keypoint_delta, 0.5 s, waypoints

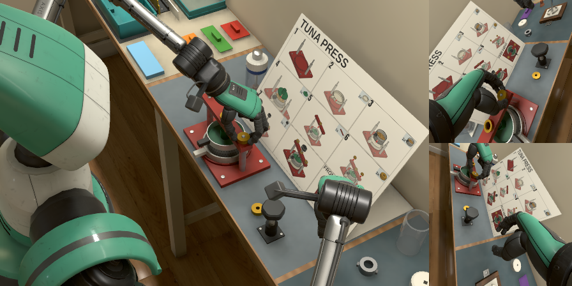R 187 871 608, 0 100 -1, 22 1 98, 34, tips 15 22 124, 23 71 126, 6 71 125, -10 40 66, -21 39 60. L 51 920 861, 0 100 1, -99 0 14, 20, tips 16 -30 124, 23 -65 125, 6 -65 125, -10 -42 57, -22 -42 51. Base. Camera 1041, -1 74 68, 100 1 0

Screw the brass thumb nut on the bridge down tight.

R500500500501501504499501495t500499500m500500499r500501499l501500499 L501498501527501513476501483t500475491i499512496m500512495r500499499l500500500 B500500500
